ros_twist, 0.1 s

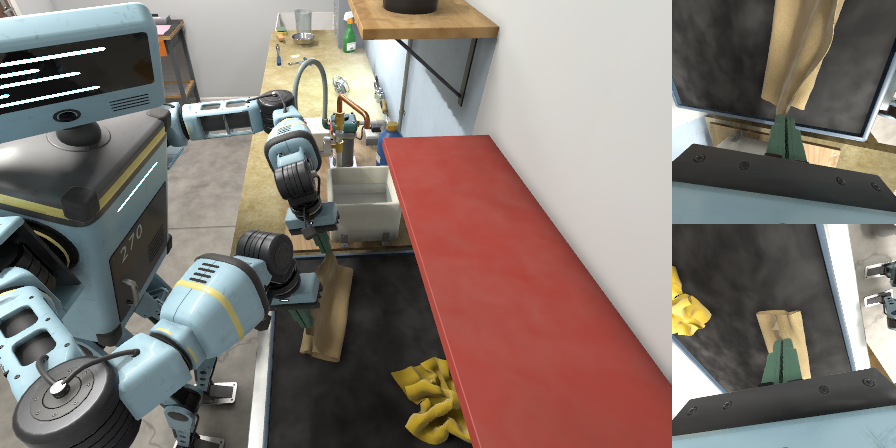R 493 -166 91, 27 4 -96, -96 4 -27, 2. L 508 47 85, 28 4 -96, -96 4 -28, 1. Base. Camera 590 -599 746, -6 74 -67, 100 9 0

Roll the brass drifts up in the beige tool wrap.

right_twist: {linear: {x: -0.078, y: 0.000, z: -0.025}, angular: {x: -0.02, y: 0.07, z: -0.01}}
right_gripper: {position: 0.000}
left_twist: {linear: {x: -0.059, y: 0.007, z: -0.025}, angular: {x: 0.03, y: 0.17, z: -0.05}}
left_gripper: {position: 0.000}
cmd_vel: {linear: {x: 0.000, y: 0.000}, angular: {z: 0.00}}
